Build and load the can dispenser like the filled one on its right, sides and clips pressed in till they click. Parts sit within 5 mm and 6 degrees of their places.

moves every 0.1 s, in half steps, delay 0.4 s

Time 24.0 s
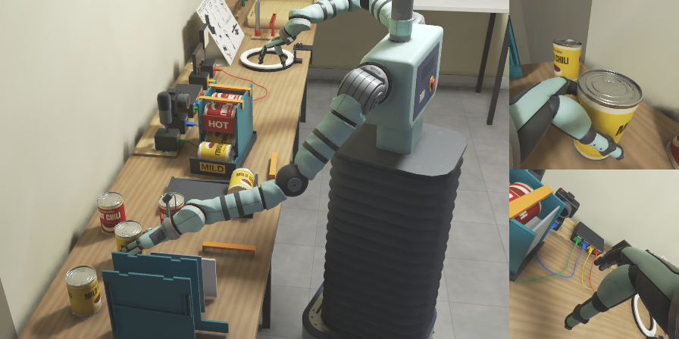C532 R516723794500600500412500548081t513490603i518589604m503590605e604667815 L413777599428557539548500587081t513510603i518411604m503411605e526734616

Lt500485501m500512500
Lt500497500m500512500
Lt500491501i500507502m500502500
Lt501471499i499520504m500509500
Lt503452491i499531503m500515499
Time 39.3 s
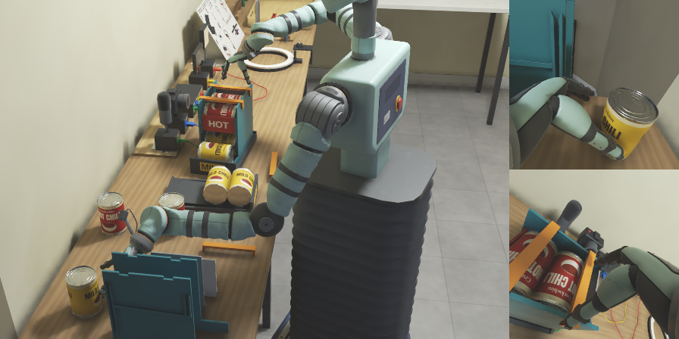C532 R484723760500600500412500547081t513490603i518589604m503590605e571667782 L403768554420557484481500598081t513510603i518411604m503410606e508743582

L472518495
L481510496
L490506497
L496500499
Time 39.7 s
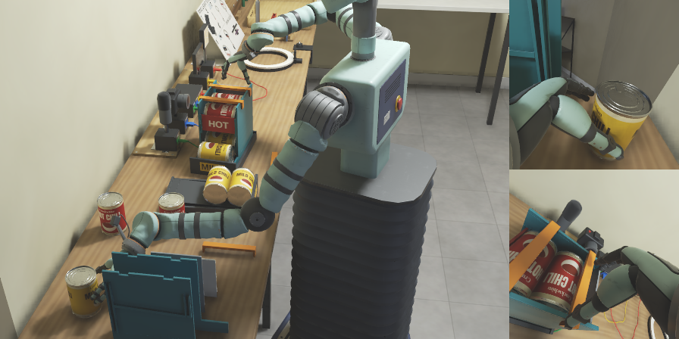C532 R484723760500600500412500547081t513490603i518589604m503590605e571667782 L397773552420557484481500598081t513510603i518411604m503410606e501739584

hold
hold
Lt500498501i500505501m500503500
Lt500492501i500511501m500508500
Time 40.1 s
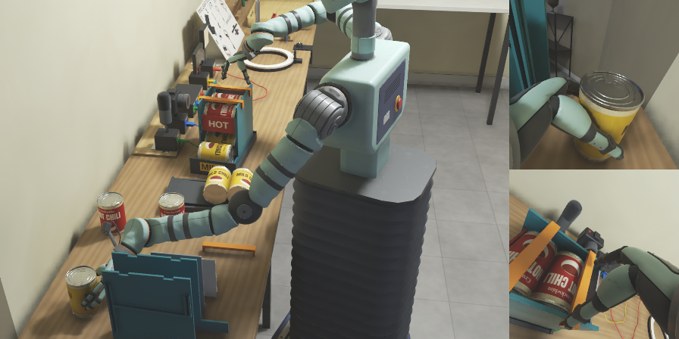C532 R484723760500600500412500547081t513490603i518589604m503590605e571667782 L392777551420557484481500598081t513510603i518411604m503410606e494735586

Lt500488501i500514501m500512500
Lt500493501i500512500m500511500
Lt500499501i500501501m500502500
Lt501481505i500513502m500504500
Lt501463501i500524500m500510500
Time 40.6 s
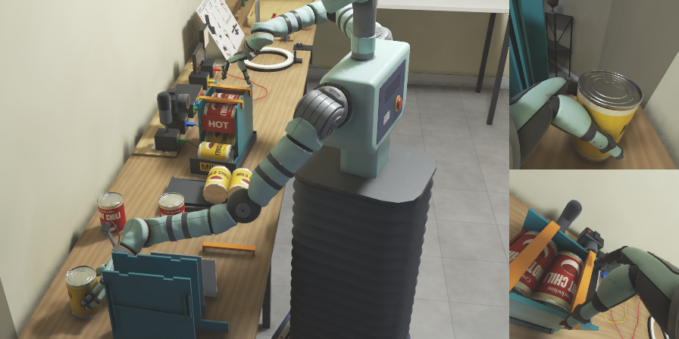C532 R484723760500600500412500547081t513490603i518589604m503590605e571667782 L391777552420557484481500598081t513509604i517416605m503413606e493734586

Lt502448495i499535496m501516498
L501494498
L501480498t503452494i499537495m501519498
L503464500
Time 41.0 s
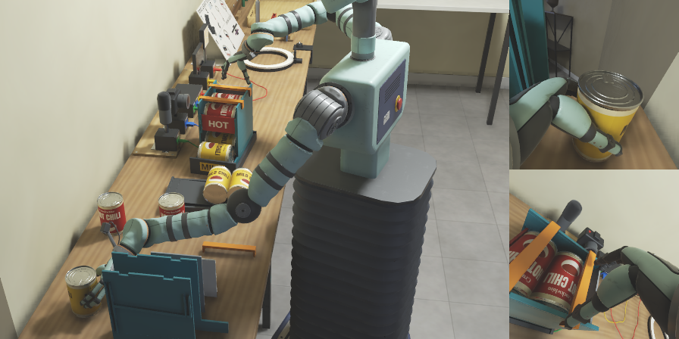C532 R484723760500600500412500547081t513490603i518589604m503590605e571667782 L391777551420557484481500598074t513506605i518420606m503419606e493734586

L504458501
L504460501
L504474501
L504488501
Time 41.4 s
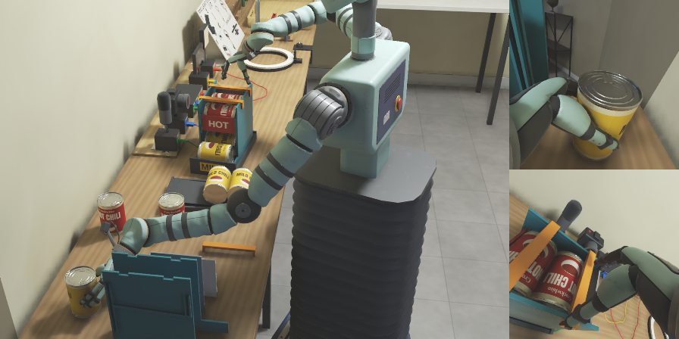C532 R483723760500600500412500547081t513490603i518589604m503590605e571667782 L391776551420558484481500598068t511501606i517420606m503420605e494735586

hold
hold
L503482517498502496500t506453494m500519498
L503468534497506490500
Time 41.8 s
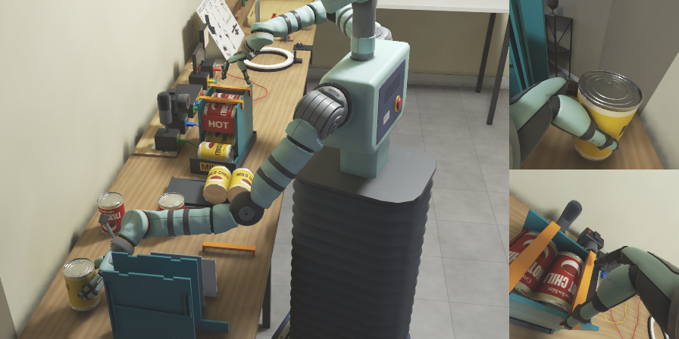C532 R484723760500600500412500547081t513490603i518589604m503590605e571667782 L391769551420558484481500598068t511501606i518420606m504420605e495736585

L504456552496510485500
L504446570494512481500
L504438581493514478500
L506434588492518477500e487496535
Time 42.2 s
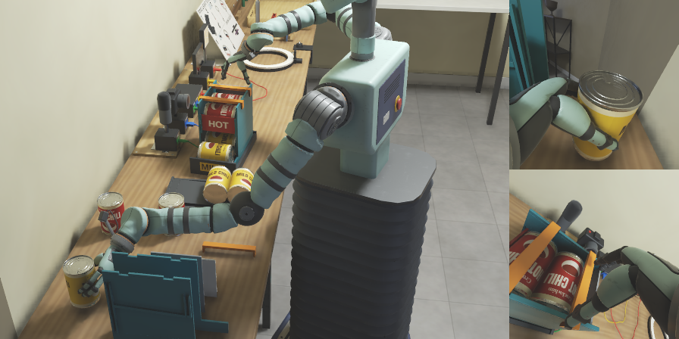C532 R483723760500600500412500547081t513490603i518589604m503590605e571667782 L391768554421560485482501598068t511501606i518420606m503420605e496736586

L509434590491520474500e486496537
L512438590490520473500e483494544
L515442592490522473500t506453494m500518498
L520442593490524473500
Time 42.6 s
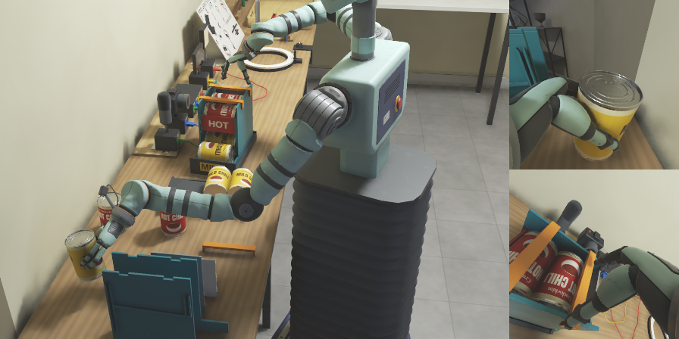C532 R483723760500600500412500547081t513490603i518589604m503590605e571667782 L392757569430571489492507599068t512501606i518421606m503420606e495738592

L524446593490524473500
L526450595490526473500
L529456597488528472500e490484552
L532462596485528472500
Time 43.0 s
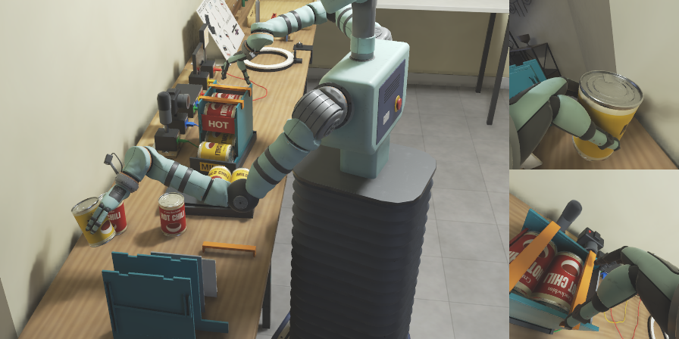C532 R483723760500600500412500547081t513490603i518589604m503590605e571667782 L395745589444583494511515598068t513501606i518421606m503421606e493737601

L536470597485530472500t502453494m501517498
L541476598484534471500
L546484597482536470500
L550494595481538472500e513494544
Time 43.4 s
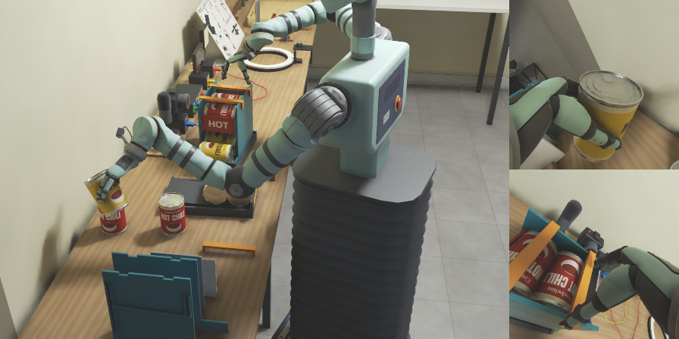C532 R484723760500600500412500547081t513490603i518589604m503590605e571667782 L401737610462592495534519592068t515501606i518421606m502421606e491734613

L554502593480538473500t500453494e518498537
L557512589478540472500e523502536
L559522586478542472500e526504533
L561530583477542474500e527508524
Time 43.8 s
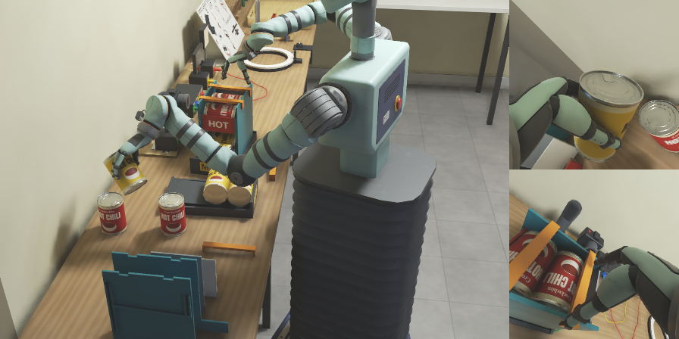C532 R484723760500600500412500547081t513490603i518589604m503590605e571667782 L410734631481598490560520578068t515502606i518421606m503421606e492732626

L562534579473544476500e520510510
L564542575472546477500e518510503
L564548568472546477500e515510496
L564548562472544480500t500454494m501517498e512508497
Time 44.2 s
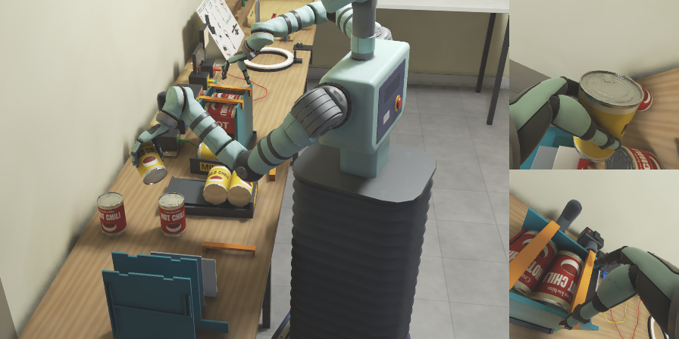C532 R484723760500600500412500547081t513490603i518589604m503590605e571667782 L423738650496597476584516552068t514502606i518421606m503421606e497733633

L554546551474540484500
L545538540479534488500
L533526526485524490500
L521514515492514494500
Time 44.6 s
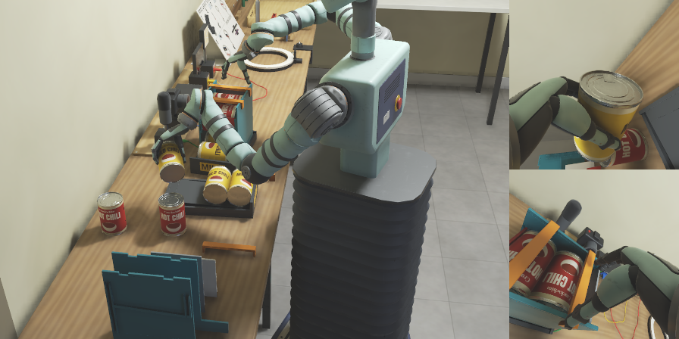C532 R484723761500600500412500547081t513490603i518589604m503590605e571667782 L437749666500590456598509517068t514502606i518421606m503421606e502736634

L513504507497508498500
hold
L501494498500500500500
hold
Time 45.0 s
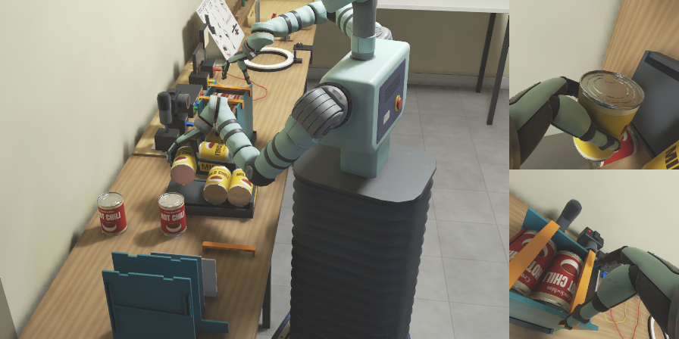C532 R484723761500600500412500547081t513490603i518589604m503590605e571667782 L445756674496582443600501494068t513502605i519421606m504421606e505738634

L501496498
L501506496
L499520494501502498500
L499534494
L499542494503502500500
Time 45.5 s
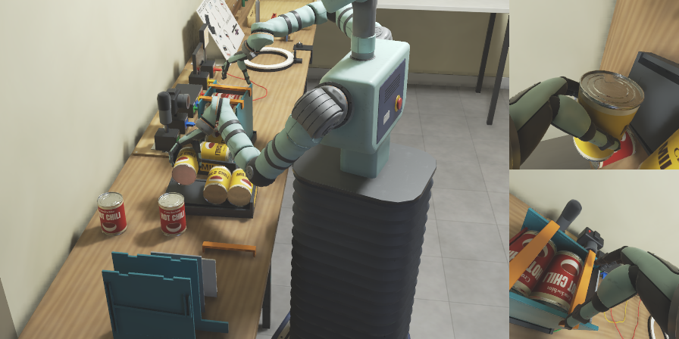C532 R484723761500600500412500547081t513490603i518589604m503590605e571667782 L446757675495582443600500492068t513502605i519421606m504421606e505738634

L500538497
L501530498e490498490
L503518500
L501510498500500500500t501465499i498528498m500513500
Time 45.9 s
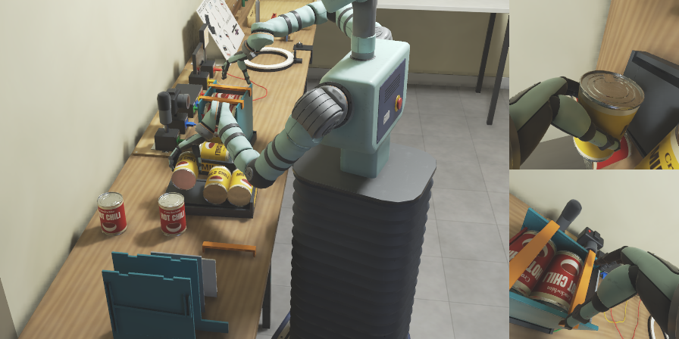C532 R484723761500600500412500547081t513490603i518589604m503590605e571667782 L446762674495582443600500491068t513502605i519421606m504421606e505739632

L501502498t500488501i499509500m500504500
Lt500501500i500499500m500499500
Lt500501500m500499500
Lt499501500i500498501m500498500
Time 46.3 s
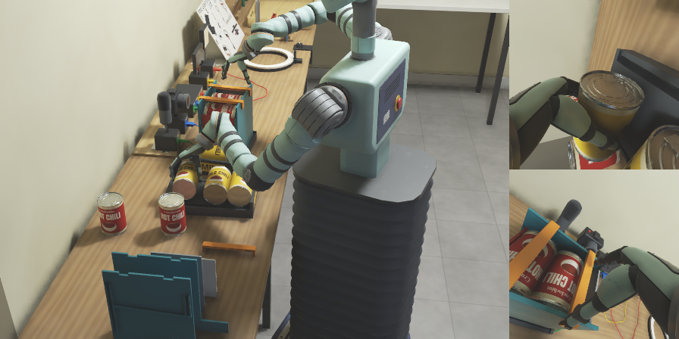C532 R484723761500600500412500547081t513490603i518589604m503590605e571667782 L445770674495582444600500490068t513502605i519421606m504421606e504739629

hold
L504494498
L512480497499500494500i500502500
L521466495499500487500
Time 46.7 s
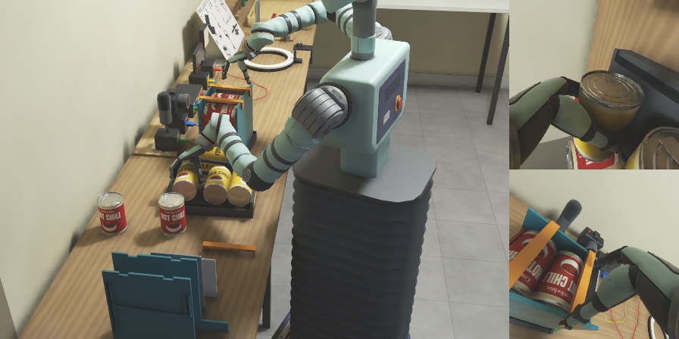C532 R484723761500600500412500547081t513490603i518589604m503590605e571667782 L445771674495582443600500490073t513505605i519419605m504420606e504739629

L523466495499500487500i500499499m500497499
L523472495498500489500i500497499e507500510
L525478496e503500502
L525484496500500497500t500501500i499498500e506504499
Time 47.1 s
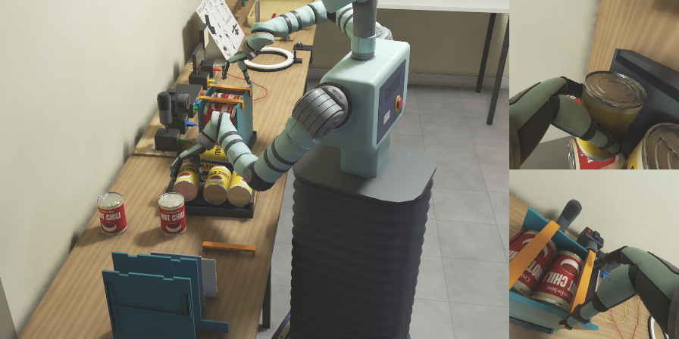C532 R484723761500600500412500547081t513490603i518589604m503590605e571667782 L446769674496582443599498490074t513505605i518418606m504418606e505739630

L521490495e504504498
L515494496e501502498
L505486496e496496502
L500478497e494494505
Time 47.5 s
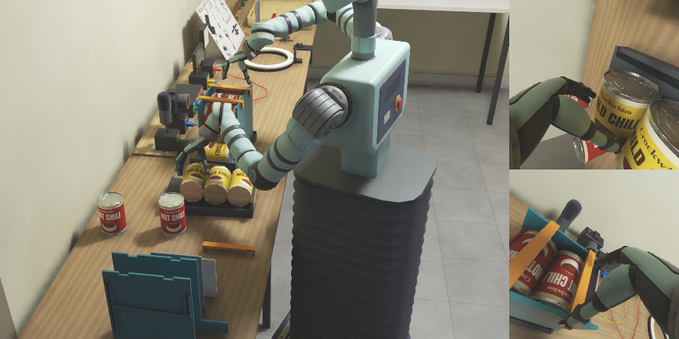C532 R484723761500600500412500547081t513490603i518589604m503590605e571667782 L452763673502582443599490490076t513505605i519417605m504416605e508740631

L500482497e494496505
hold
hold
hold
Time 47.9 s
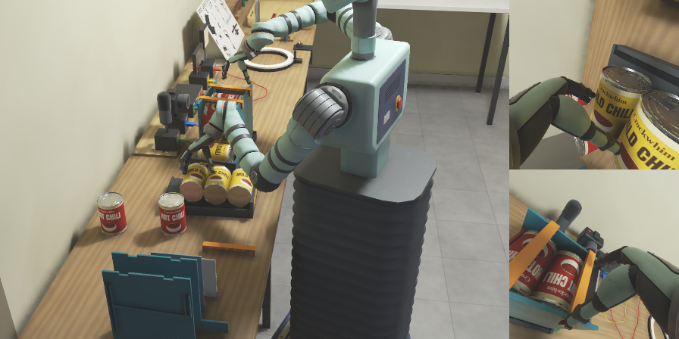C532 R484723761500600500412500547081t513490603i518589604m503590605e571667782 L455762673503582443599489490077t512505605i518416605m504416605e508741631

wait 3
L501498496
hold
L500496497
hold
hold
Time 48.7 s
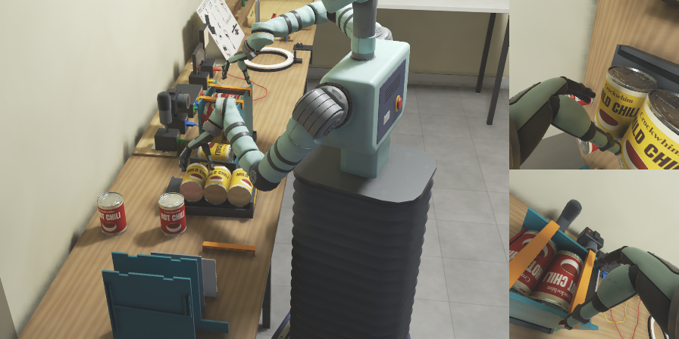C532 R484723761500600500412500547081t513490603i518589604m503590605e571667782 L455760673503582443599489490077t512506605i518416605m504416605e508741631

L502490497
L501482496500502500500
L494476491504508498500
L486468485506518495500t500498500i500502500m500503500
L477460477509534491500t500493500i500508500m500509500
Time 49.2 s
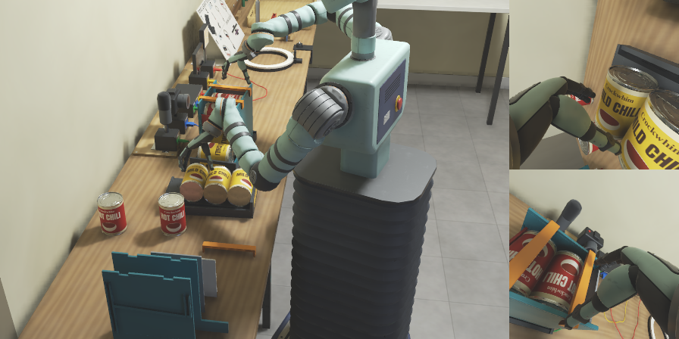C532 R484723761500600500412500547081t513490603i518589604m503590605e571667782 L455759673503582443599489490077t512506605i518416605m504416605e508741631

L469454468514548488500t500489500i500511500m500512500
L467454467518554486500t500490499i500511499m500512500e446488424
L469458468518554486500t500491499i500510499m500512500e446480424
L470460469515552486500t500490500i500511500m500512500e454478430
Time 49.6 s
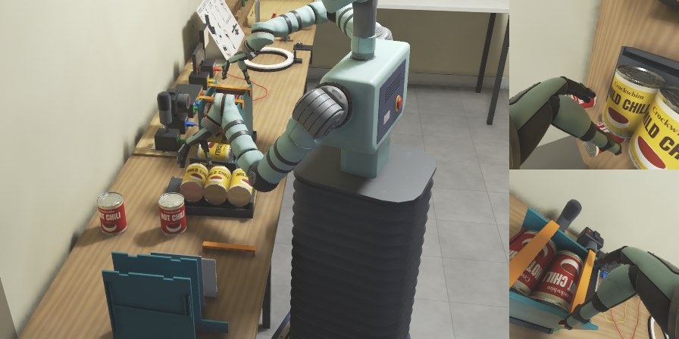C532 R484723761500600500412500547081t513490603i518589604m503590605e571667782 L453755671501583445598488483076t512505605i518416606m504416605e506741629

L472460470516552484500t500488500i500512500m500512500
L473460473516552484500t500489500i500505500m500505500
L473462473516550487500t500495500i500505500m500504500
L474464471516550487500t500497500i500503500
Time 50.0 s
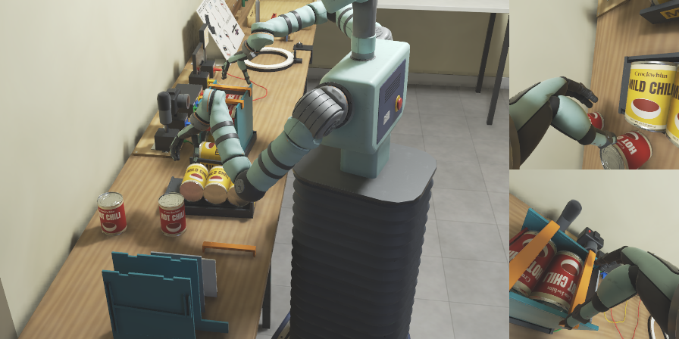C532 R484723760500600500412500547081t513490603i518589604m503590605e571667782 L446746665490590457582483445051t513493604i517429605m504430605e496739614

L474464471515552486500t500498500i500502500
L473464473516552484500t501482495i500511497m500507498e473470483
L473462473516552484500t500496500i500502500m500501500e470466491
L471462472516554487500t501485496i500510498m500505499e466458493
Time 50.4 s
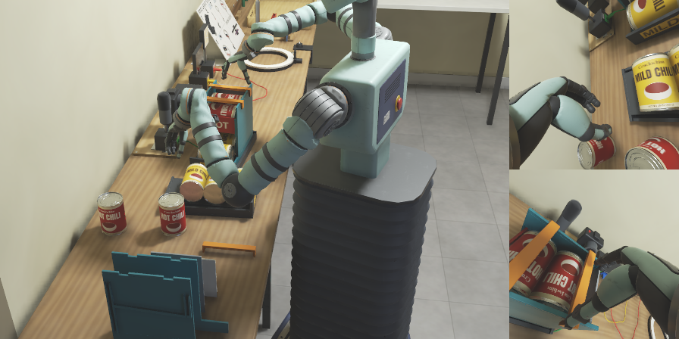C532 R484723760500600500412500547081t513490603i518589604m503590605e571667782 L439738660485595473552484416030t513482604i517439605m504439605e489733602

L468460472516554487500t500508502i500495502m500497501e461448497
L467458471516554484500e457438501
L468456470515552486500e454430506
L473460473513544489500i500497500
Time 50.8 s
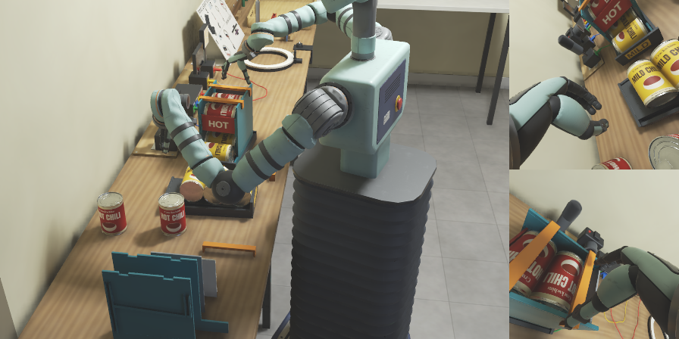C532 R484723760500600500412500547081t513490603i518589604m503590605e571667782 L433730655489599490513492401014t513472603i517446604m504444604e482726597

L478466479511534491500
L484474484507522493500
L491482489504514498500
hold
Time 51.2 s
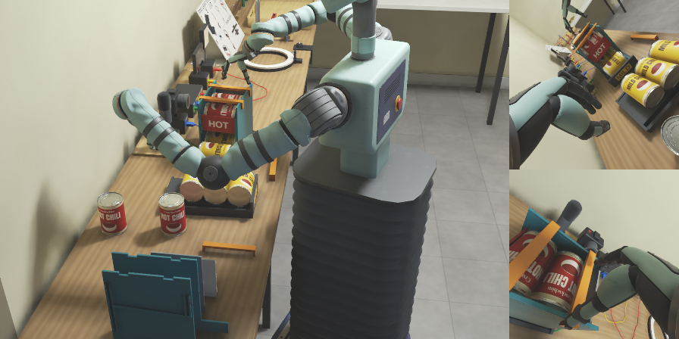C532 R484723760500600500412500547081t513490603i518589604m503590605e571667782 L425722649499600506471505404023t513478604i518442606m504442605e473713596

hold
hold
hold
hold
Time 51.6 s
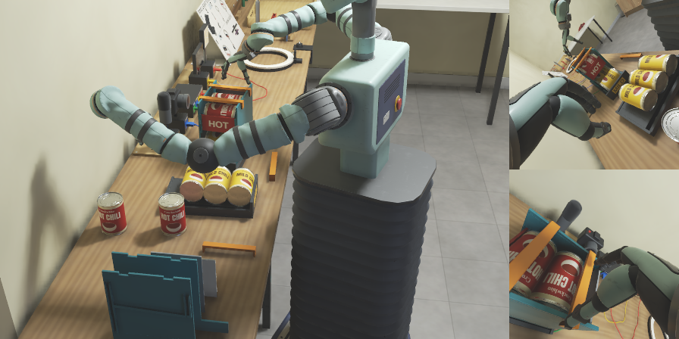C532 R484723760500600500412500547081t513490603i518589604m503590605e571667782 L421717645506599512454513412026t513480605i518441605m504442605e468702597

L504498501
hold
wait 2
B499503502
B496510507
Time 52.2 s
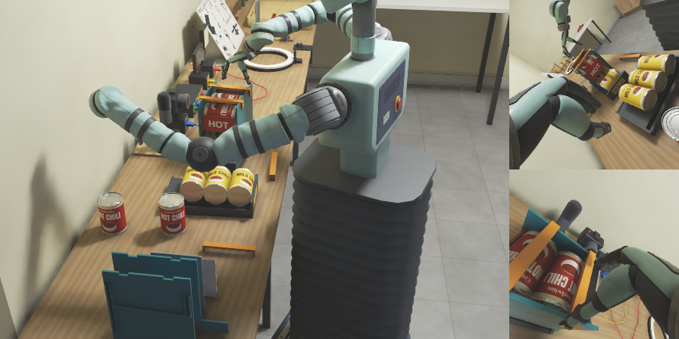C532 R484723760500600500412500547081t513490603i518589604m503590605e571667782 L421717645506599511453513412026t513480605i518441605m504442605e468702597

B491519513
L501498488501500498500 B485529520
B481538526
B477546531
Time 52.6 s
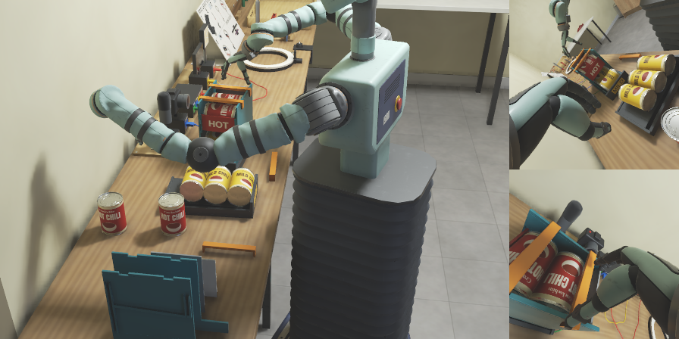C532 R483723760500600500412500547081t513490603i518589604m503590605e571667781 L421716644505599511454512412026t513480605i518441605m504442605e468702596

B474552535
B472555538
B471557539
B471557540
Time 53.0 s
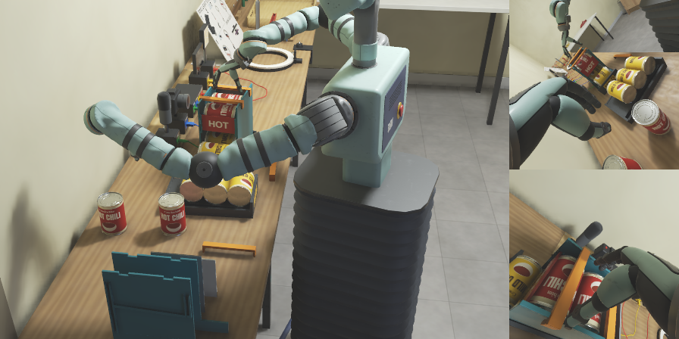C532 R476723737500600500409500541081t513490603i518589604m503590605e563667767 L422716618505599511460513409026t513480605i518441605m504442605e471702576

B472555539
B473552536
B476547532
B480541528
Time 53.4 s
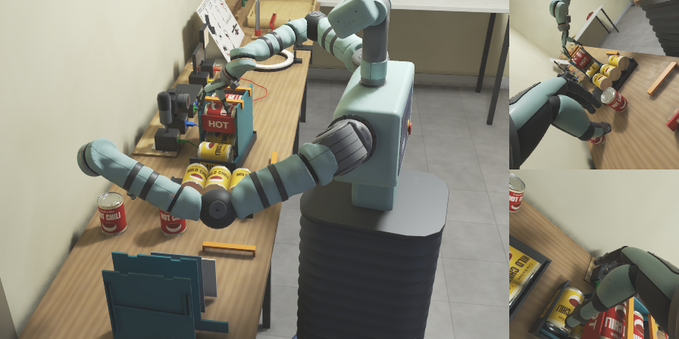C532 R466723696500600500405500530081t513490603i518589604m503590605e550667738 L427717572504599512471513405026t513480605i518441605m504442605e481702538

B484532522
B489522515
B494512509
hold
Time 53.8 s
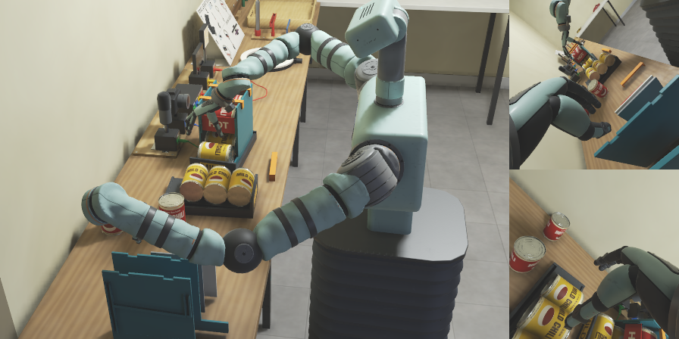C532 R463722658500600500402500519081t513490603i518589604m503590605e541667709 L437717530503599513481513403026t513480605i518441605m504442605e494702503

hold
hold
hold
hold
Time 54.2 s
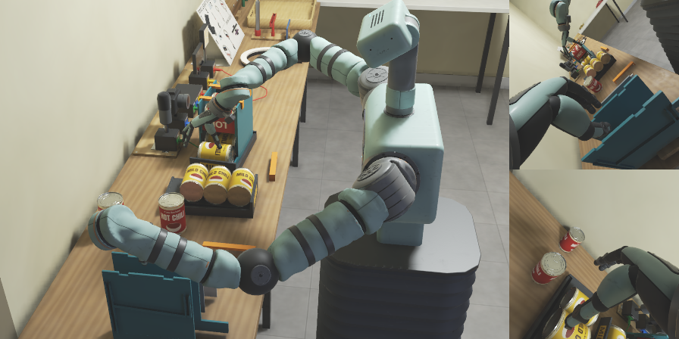C532 R462723645500600500401500515081t513490603i518589604m503590605e538667695 L442717516502599513486513402026t513480605i518441605m504442605e501702487

hold
hold
hold
hold
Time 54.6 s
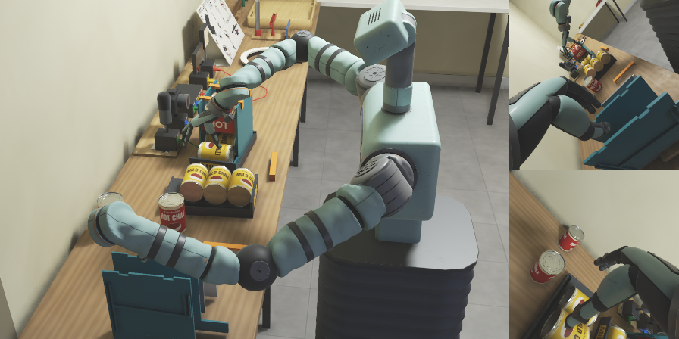C532 R462723646500600500401500515081t513490603i518589604m503590605e538667695 L441717517502599513485513402026t513480605i518441605m504442605e501702487

L503510502
L504524501e505508496
L506536499
L506546499
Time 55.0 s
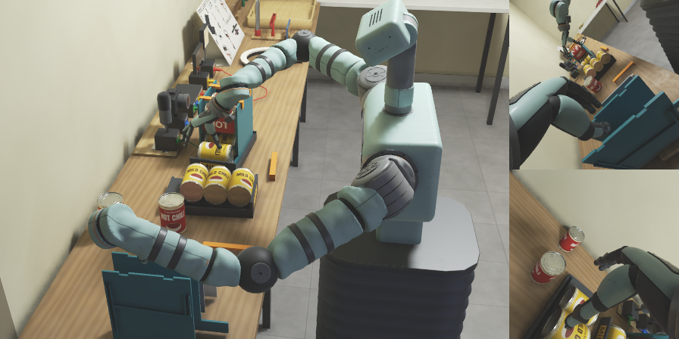C532 R462723646500600500401500515081t513490603i518589604m503590605e538667695 L441717517502599513485513402026t513480605i518441605m504442605e501702487

L504552501
L503552502
L503548502
L503538500
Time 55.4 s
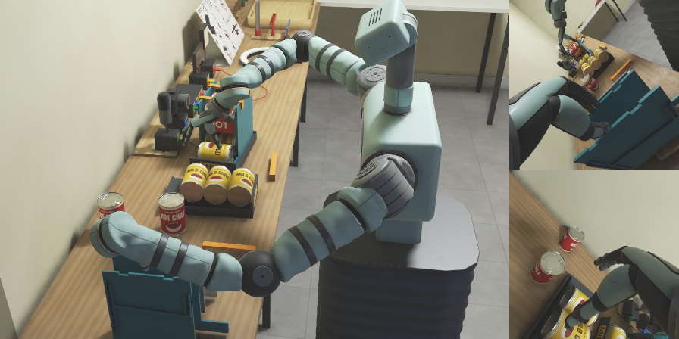C532 R462723646500600500401500515081t513490603i518589604m503590605e538667695 L442723517502599513485513402026t513480605i518441605m504442605e503704486

L503526500
L504516501
L503508500
hold
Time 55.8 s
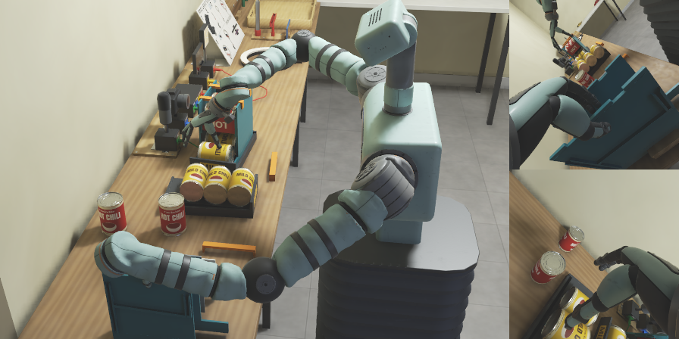C532 R462723646500600500401500515081t513490603i518589604m503590605e538667695 L442735517502599513485513402026t513480605i518441605m504442605e505710488

hold
Lt500496500i500502500m500503500
Lt500494500i500504500m500505500
Lt500494500i500504500
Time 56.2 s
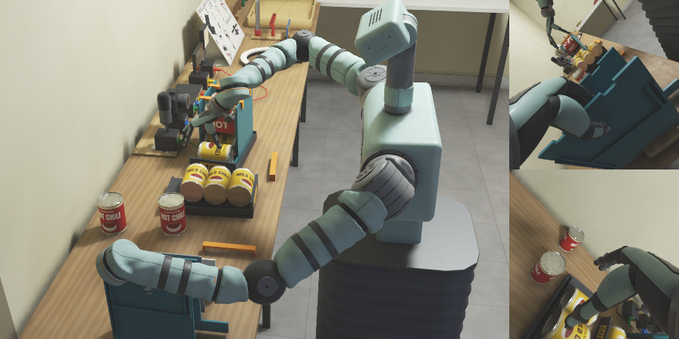C532 R462723646500600500401500515081t513490603i518589604m503590605e538667695 L442739517502599513485513402026t513480605i518441605m504442605e505713489

L504496501t500495500i500505500m500505500
Lt500495500i500505500m500505500
Lt500496500i500505500m500505500
Lt500495500i500505500m500505500
Lt500495500i500505500m500505500
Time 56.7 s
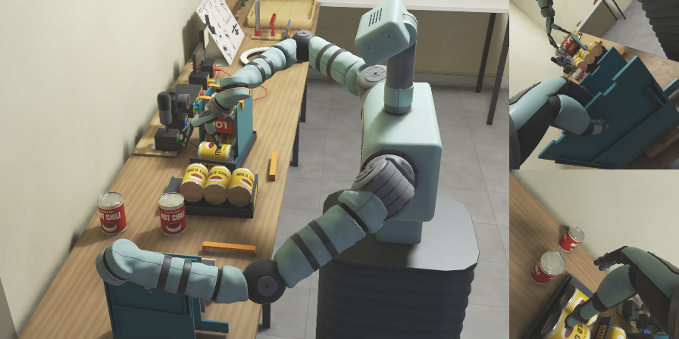C532 R462723646500600500401500515081t513490603i518589604m503590605e538667695 L442739517502599513485513402017t513475605i518445605m504446605e505712490

Lt500495500i500505500m500505500
Lt499500500i500505500m500501500
Lt500498499i500503500m500501499
Lt502481492i499511495m500506496
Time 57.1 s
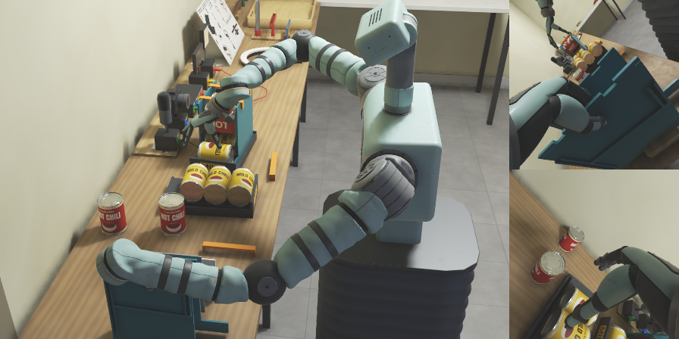C532 R462723646500600500401500515081t513490603i518589604m503590605e538667695 L442739517502599513485513402006t513470605i518451605m504452605e505713489

Lt505465480i498520488m500512493
Lt507457469i498527482m501516491
L503494500t507459470
L503484500t507460471
L503474500
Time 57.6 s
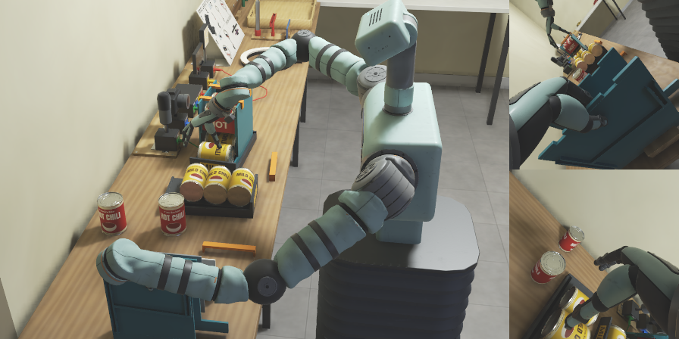C532 R462723646500600500401500515081t513490603i518589604m503590605e538667695 L442739517502599513485513402002t513469605i518454606m504454605e505713489

L504468501
L503464502
L502468501
L503476500
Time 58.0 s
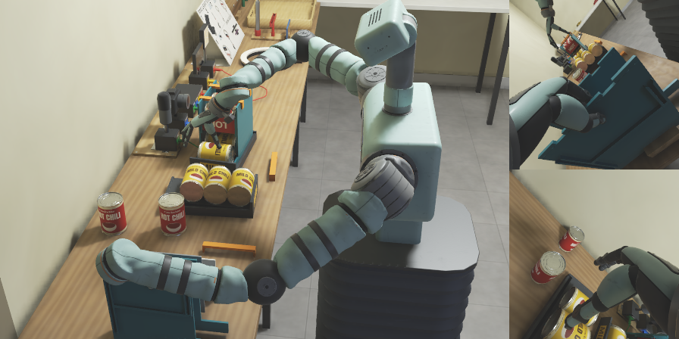C532 R462723646500600500401500515081t513490603i518589604m503590605e538667695 L442738517502599513485513402000t513466604i518454605m502454605e505712489

L504486501
hold
hold
L516480499500496500500
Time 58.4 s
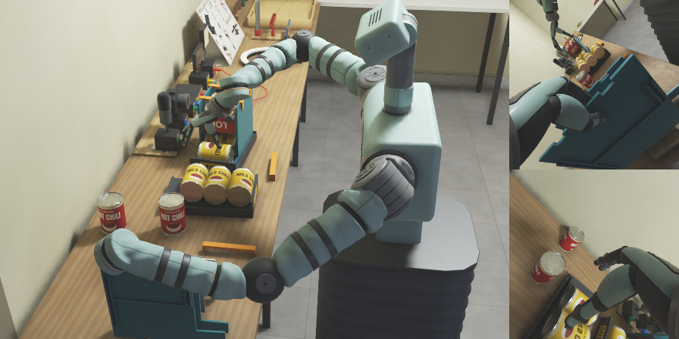C532 R462723646500600500401500515081t513490603i518589604m503590605e538667695 L442732517502599513485513402000t513466604i518454605m502454605e505709488

L533462499500490500500e519514477
L550444499502486501500
L563430498502482501500
L567418499500478500500
